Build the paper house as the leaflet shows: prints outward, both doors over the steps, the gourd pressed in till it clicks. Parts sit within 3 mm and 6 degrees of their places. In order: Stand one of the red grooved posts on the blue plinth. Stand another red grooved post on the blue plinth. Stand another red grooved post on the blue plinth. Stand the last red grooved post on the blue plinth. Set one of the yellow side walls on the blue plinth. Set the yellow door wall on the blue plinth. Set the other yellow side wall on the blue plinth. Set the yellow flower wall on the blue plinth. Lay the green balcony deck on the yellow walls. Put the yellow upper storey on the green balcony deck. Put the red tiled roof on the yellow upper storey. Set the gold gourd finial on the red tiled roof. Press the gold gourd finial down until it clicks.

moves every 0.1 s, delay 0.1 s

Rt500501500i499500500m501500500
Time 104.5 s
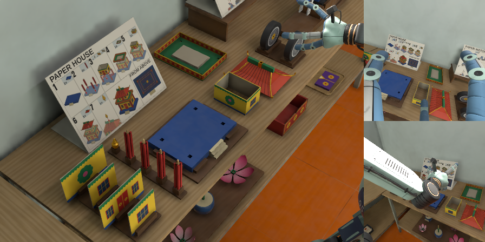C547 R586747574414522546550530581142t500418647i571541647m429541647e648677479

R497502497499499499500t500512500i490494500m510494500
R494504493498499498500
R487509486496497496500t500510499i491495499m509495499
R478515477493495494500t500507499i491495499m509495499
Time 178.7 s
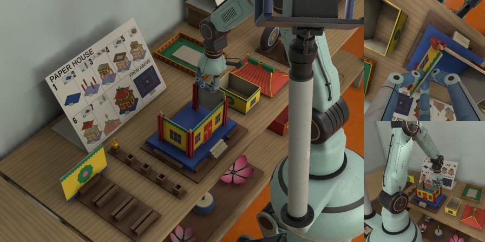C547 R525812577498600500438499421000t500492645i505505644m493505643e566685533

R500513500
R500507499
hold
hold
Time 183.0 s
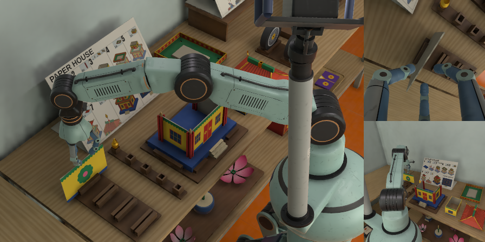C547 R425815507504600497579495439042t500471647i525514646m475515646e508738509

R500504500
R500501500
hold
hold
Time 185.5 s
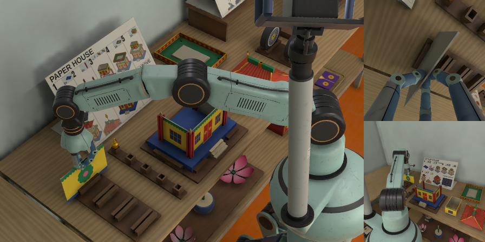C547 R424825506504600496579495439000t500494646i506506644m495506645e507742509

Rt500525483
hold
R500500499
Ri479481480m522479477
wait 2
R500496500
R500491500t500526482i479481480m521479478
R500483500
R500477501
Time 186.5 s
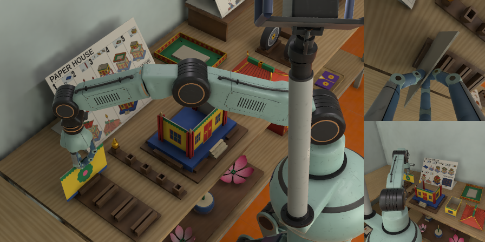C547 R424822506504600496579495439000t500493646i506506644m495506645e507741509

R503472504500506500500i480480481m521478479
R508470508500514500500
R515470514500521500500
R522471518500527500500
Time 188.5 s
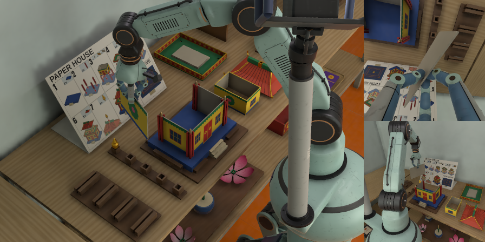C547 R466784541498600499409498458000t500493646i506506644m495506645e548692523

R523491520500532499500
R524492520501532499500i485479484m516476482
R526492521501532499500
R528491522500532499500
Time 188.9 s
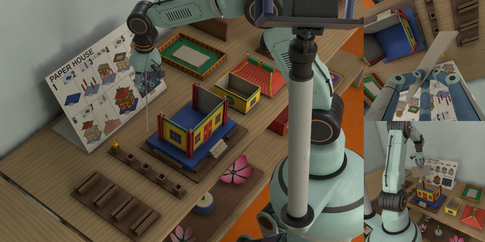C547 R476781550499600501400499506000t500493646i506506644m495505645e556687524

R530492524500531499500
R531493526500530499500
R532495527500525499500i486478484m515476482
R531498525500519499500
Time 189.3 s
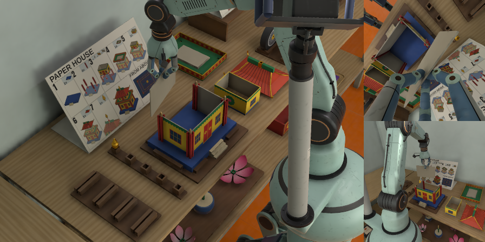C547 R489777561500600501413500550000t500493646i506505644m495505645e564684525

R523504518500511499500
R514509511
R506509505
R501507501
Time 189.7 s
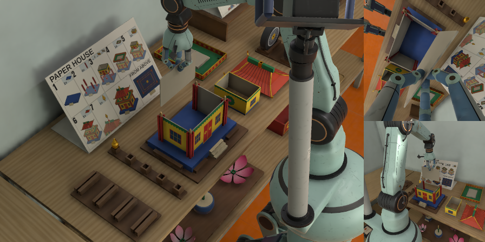C547 R498779567500600500421500562000t500493646i506505644m495505645e567683525

R500504500
Rt499528480i487477484m514476483
hold
hold
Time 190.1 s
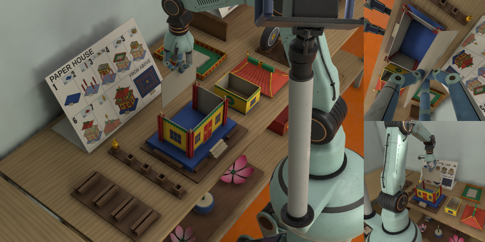C547 R498781568501600500421500561000t500493646i506505644m495505645e566683526

R499505501
R499510502
R499512501
R499513500
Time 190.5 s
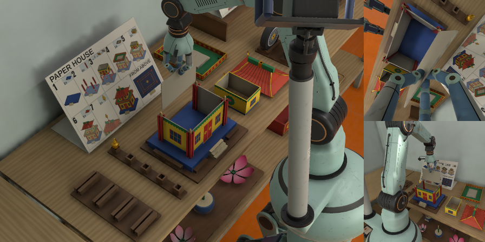C547 R498784568501600500421500561000t500493646i506505644m495505645e565684526

R500514500
R500514500
R500517500
R500522500
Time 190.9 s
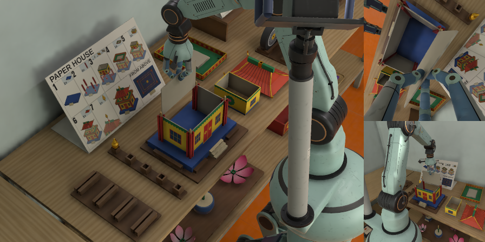C547 R498791568501600500421500561000t500493646i506505644m495505645e562685528

R500528500
R500532500
R500534500
R500533500
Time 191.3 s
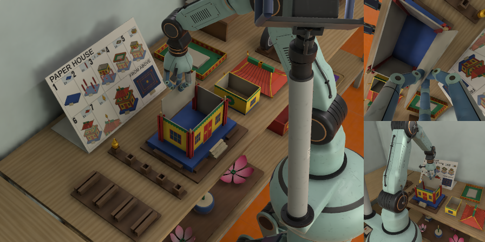C547 R498805568501600500421501561000t500493646i506505644m495505645e557689532

R500530499t499529479i488477485m514477483
R501527499
R500519500
R500513501
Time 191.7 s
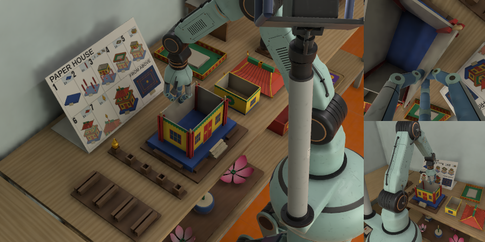C547 R498816568501600500421501561000t500493646i506505644m495505645e551693535

R500507500
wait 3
Rt499523485i488485489m514484488
Rt500508496i496494497m504494497
Rt500499500i501500500m499500500
Rt500497500i503501500m497501500
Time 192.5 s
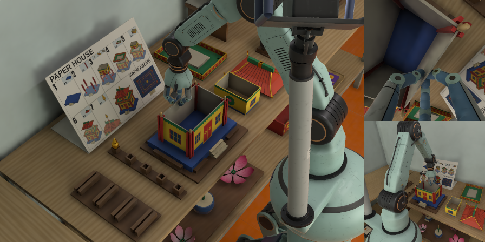C547 R498818568501600500421500561001t500492647i507506644m494506645e551694535

Rt500496500i504502500m496502500
Rt500493499i507503501m493502500
Ri508503502m493502501
Rt500497500i503501502m496501501
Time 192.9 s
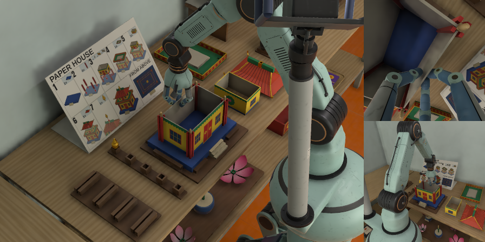C547 R498818568501600500421500561013t500485646i512508645m489508645e550694535

Ri500499501
hold
Rm500499500
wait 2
R500496500t500488500i511506500m489506500
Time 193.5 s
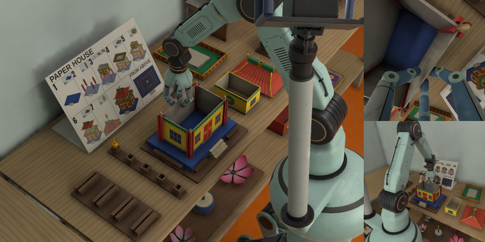C547 R498818568501600500421500561016t500484647i514508646m486508646e551694535

R500491500t500487500
R500485500
R500480501500501499500
R500481506500503499500
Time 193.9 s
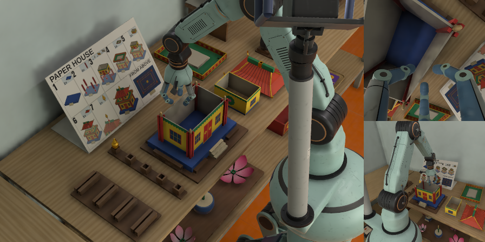C547 R498812568501600501421501562040t500471647i524514646m476514646e553691533

R500485513500505500500i501501500m499501500
R500491528500510500500
R499497543500517500500
R499504554500524500500
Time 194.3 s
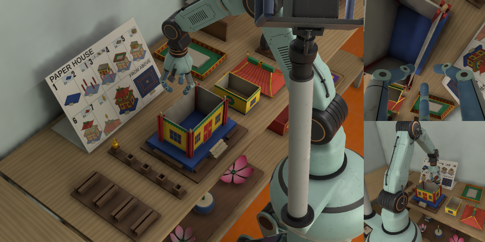C547 R498807579501600500432501573042t500471647i525514646m475515646e553693537

R499508561500531500500
R500511561500534500500
R500514561501536501500
R499516559501537501500
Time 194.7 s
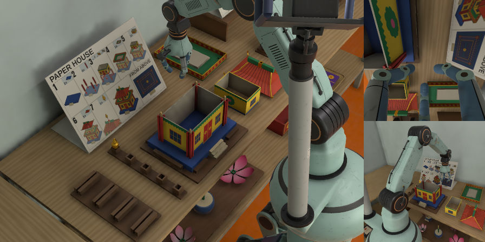C547 R498812606501600499475502597042t500471647i525515646m475515646e549705552

R499518558501537500500
R499521557501535500500
R499523556502534501500
R499524551502530501500
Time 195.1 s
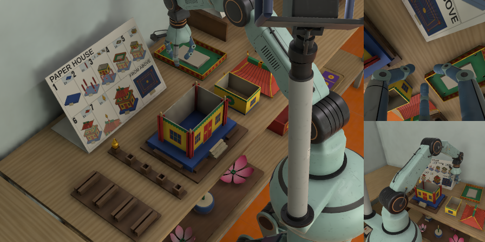C547 R497820631501600498529501596042t500471647i525515646m475515646e545723568

R500525546501525500500
R499527539501519500500
R499528531501514501500
R499528520501508501500
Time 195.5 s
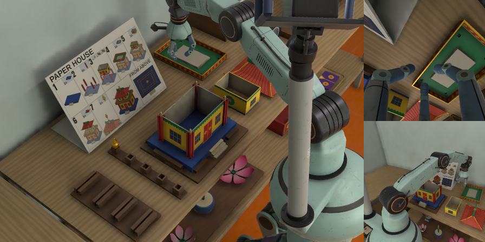C547 R497832648500600498557501582042t500471647i525515646m475515646e544747579

R499527511501503500500
R499519505
R499511502
R499504500
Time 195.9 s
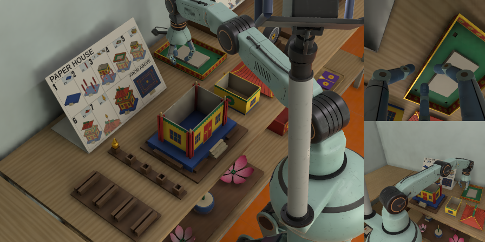C547 R497840651500600499559501581042t500471647i525515646m475515646e544758582

hold
R500500500
hold
hold
hold
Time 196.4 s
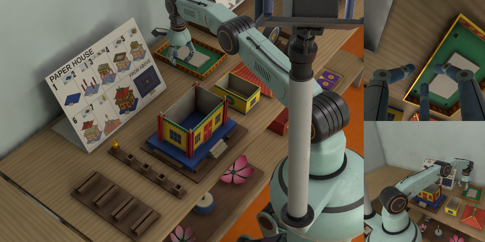C547 R497841651500600499559501581042t500471647i525515646m475515646e544758581

R499508500501500500500t500505500i497498500m504498500
R499515500
R500518500t500505500i497498500m504498500
R500516501t500505500i496498500m504498500
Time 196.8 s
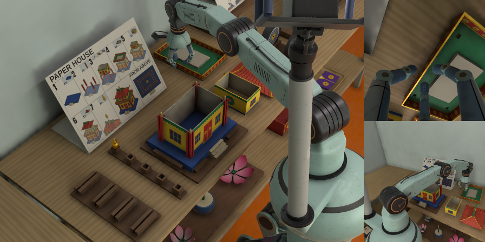C547 R497846651500600500559500581034t500476647i522513646m479513646e543760582

R500510500t500505500m504498500
Rt500505500i496498500m504497500
Rt500505500i496498500m504497500
Rt500505500i496498500m504497500
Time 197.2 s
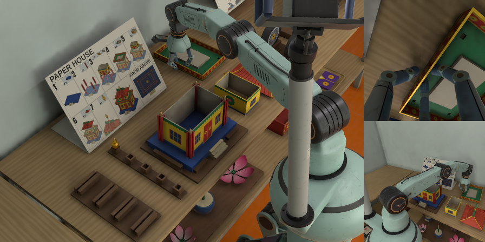C547 R497848651500600500559500581023t500482647i518511646m483510646e543762582

Rt500505500i496498500m504498500
Rt500505500i496498500m504498500
Rt500505500i496498500m504498500
Rt500505500i496497500m504497500
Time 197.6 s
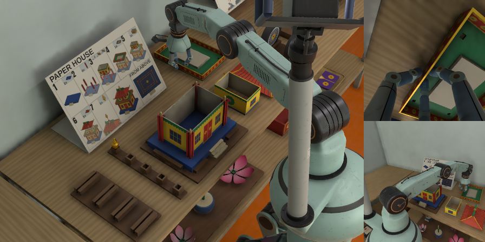C547 R497848651500600500559500581012t500488647i514508646m487508647e543762582

Rt500505500i496497500m504497500
Rt500501500i496497500m500499500
Rt500500499i496497500
Ri495497499
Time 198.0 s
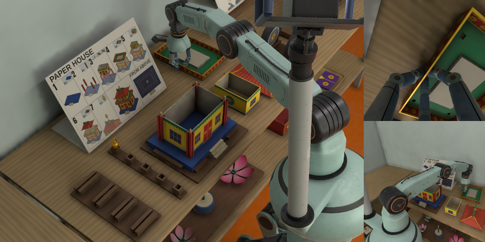C547 R497848651500600500559500581008t500490647i510506647m489507647e543762582

Ri495496499
Ri495496500
Rt500506497i494495496m507496496
Rt500516491i482489486m519489487
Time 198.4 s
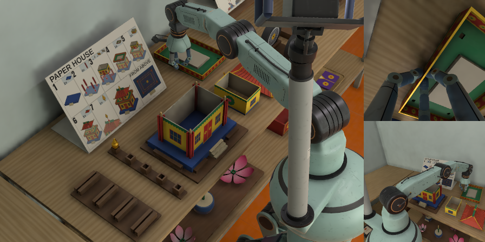C547 R497848651500600500559500581004t500489647i506505648m490506646e543762582

R500499500t500525484i474483475m528484478
R500496500t500526483i473482475m527484477
R500491500i474483475
R501483500
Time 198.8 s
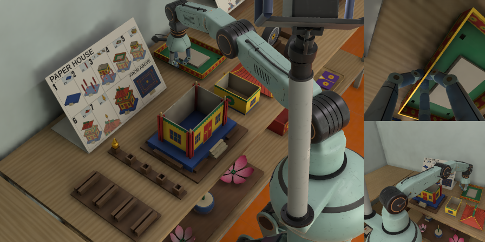C547 R497847651500600500559500581000t500492646i504504645m494504644e543761582

R503475498i475482476
R508464493
R512455488
R515452481500497500500
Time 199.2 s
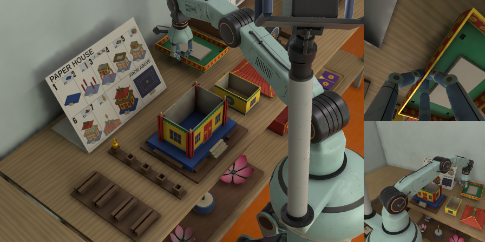C547 R500832649500600500559500581000t500492646i504504645m494504644e545743579

R517456474500493500500
R517462468500489499500
R517468463499485499500
R517472457499480499500
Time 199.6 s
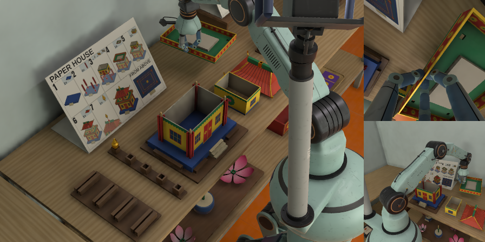C547 R508815635500600501545499589000t500492646i504504645m494504644e551717568

R516475452500476499500
R516478447500473499500
R515481444500471499500i475481476
R514483443500469499500
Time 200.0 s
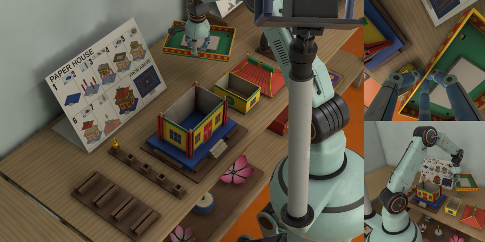C547 R515805613499600502508498600000t500492646i504504645m494504644e558697551

R513484442500468499500
R512486440499468499500
R511488440499469500500
R510490440500470500500
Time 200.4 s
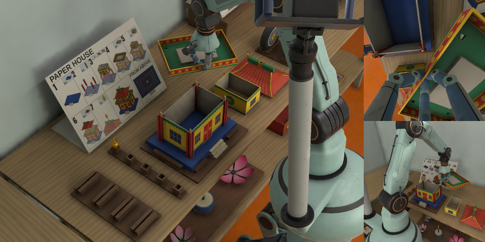C547 R520799591499600503467497594000t500492646i504504645m494504644e565687537

R510491439500471500500i476480476
R509493440499474500500
R508495441499477499500
R507499446499482499500
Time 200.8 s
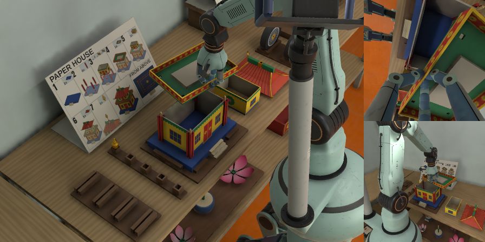C547 R525795561498600503429496570000t500492646i504504645m494504644e580678518

R505502454499487500500
R503507469499493500500
R501510482
R500510491499499500500t500524484i473483475
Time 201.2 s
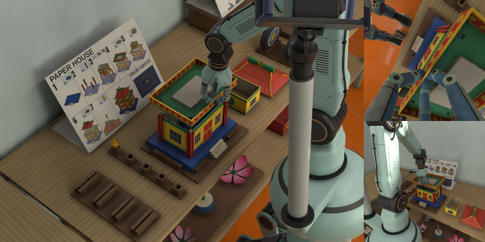C547 R527798547498600503421497561000t500491646i504504645m494504644e585677514

R499507498
R500504500
hold
hold
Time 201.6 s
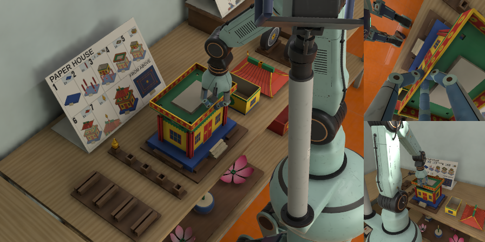C547 R526800546497600502421497561000t500492646i504504645m494504644e583677515

hold
R500506500499499501500
R500512500499498501500
R500512500
R500509500
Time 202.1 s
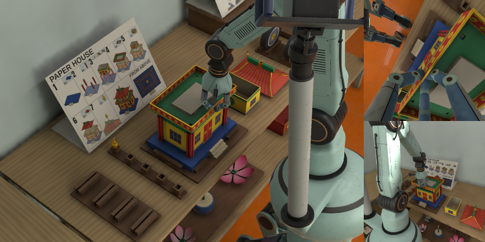C547 R526803546497600501420497560000t500492646i504504645m494504644e581678516

R500509500
R500508500
R500507500
R500507500
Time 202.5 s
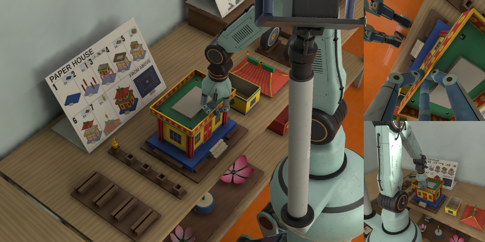C547 R526807546497600501420497560000t500492646i504504645m494504644e578679518

R500505500
R500504500
hold
hold
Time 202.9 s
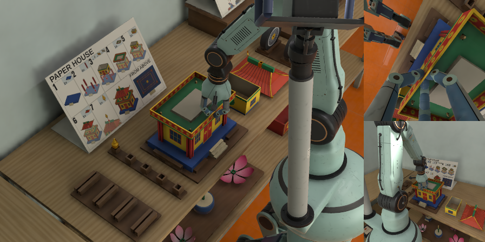C547 R526809546497600501420497560000t500492646i504504645m494504644e577679519

hold
Rt500519488i479486482m520488484
Rt500507497i492495495m507495496
Rt500499500i501500500m499500500
Rt500497500i502501500m498501500
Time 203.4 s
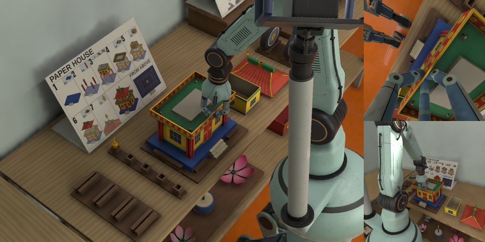C547 R526809546497600501420497560000t500491646i505505646m493505644e577679519

Rt500496500i504502500m497502500
Rt500497499m499500499
hold
Rt500499500i504502500m499500501
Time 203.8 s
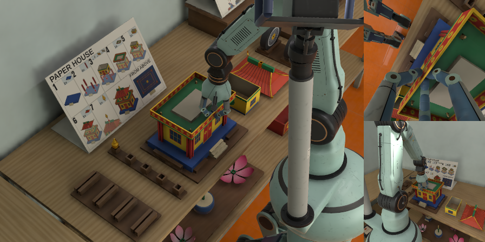C547 R526809546497600501420497560007t500486646i508507646m491506644e577679519

Rm498501501
Ri503501500
Rt500499500
Ri502500500m498501501
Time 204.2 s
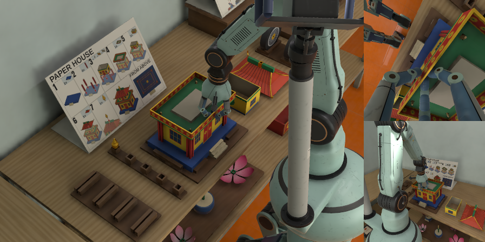C547 R526809546497600501420497560012t500485646i512508646m489507645e577679519

Ri502500501
R500499500t500493501i507503501m492504502
R500496500t500486501i512506501m487507501
R500492500
R500485500
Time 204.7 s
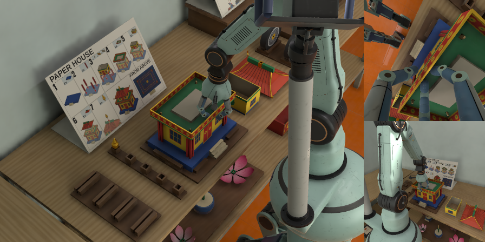C547 R526808546496600501420496560036t500473647i522513647m478513647e578679518

R501480500
R501480504
R502482512m499500500
R504484527
